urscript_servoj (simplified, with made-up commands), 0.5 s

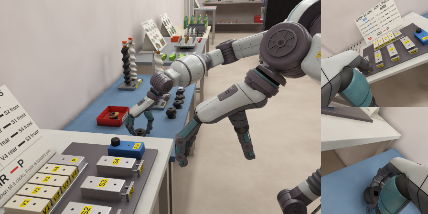R joints 80 58 -68 100 48 -51 36, 767 -300 38, -1 0 -100, 98 22 -1, 40, tips 22 27 153, 33 87 154, 9 88 154. L joints 76 87 -38 139 66 -75 54, 543 345 329, 0 0 -100, -100 0 0, 119, tips 22 14 152, 30 -130 154, 6 -130 154. Torso joints 421. Base. Camera 650 850 664, 2 -92 -40, -100 0 -4
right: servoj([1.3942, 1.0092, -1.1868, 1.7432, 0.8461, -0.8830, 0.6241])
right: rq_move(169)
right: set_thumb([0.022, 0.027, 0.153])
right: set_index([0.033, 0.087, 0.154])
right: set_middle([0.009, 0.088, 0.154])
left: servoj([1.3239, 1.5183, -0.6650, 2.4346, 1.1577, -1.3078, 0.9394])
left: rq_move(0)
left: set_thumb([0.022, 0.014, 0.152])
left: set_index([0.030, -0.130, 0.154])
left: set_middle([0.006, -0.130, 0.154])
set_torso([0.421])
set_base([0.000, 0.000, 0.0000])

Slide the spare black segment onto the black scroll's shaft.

right: servoj([1.3348, 0.8448, -1.0936, 1.7832, 0.4557, -1.4848, 1.4571])
right: rq_move(201)
right: set_thumb([0.022, 0.040, 0.150])
right: set_index([0.033, 0.082, 0.153])
right: set_middle([0.009, 0.080, 0.152])
